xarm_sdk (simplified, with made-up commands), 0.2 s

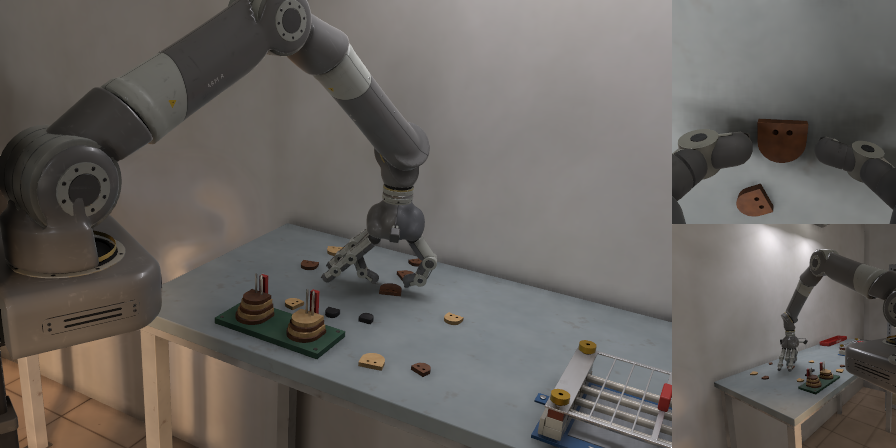R 703 113 24, 0 0 -100, -74 67 0, 47, tips 0 -36 158, 30 125 157, 0 34 161, -30 125 157. Base. Camera -145 -922 638, 53 77 -35, 83 -55 5
arm.set_servo_cartesian([703.5, 113.4, 24.0, 179.7, 0.0, -132.2])
arm.set_gripper_position(262)
arm.move_thumb(0.0, -36.2, 158.2)
arm.move_index(30.3, 124.5, 157.2)
arm.move_middle(0.0, 34.1, 160.6)
arm.move_ring(-30.3, 124.6, 156.7)
base.move(0.0, 0.0, 0.0)

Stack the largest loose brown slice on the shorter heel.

arm.set_servo_cartesian([703.6, 113.5, 8.8, 179.8, 0.2, -132.3])
arm.set_gripper_position(241)
arm.move_thumb(0.0, -33.2, 158.2)
arm.move_index(30.3, 124.2, 157.5)
arm.move_middle(0.0, 31.1, 160.6)
arm.move_ring(-30.3, 124.2, 157.2)
base.move(0.1, 0.0, 0.0)
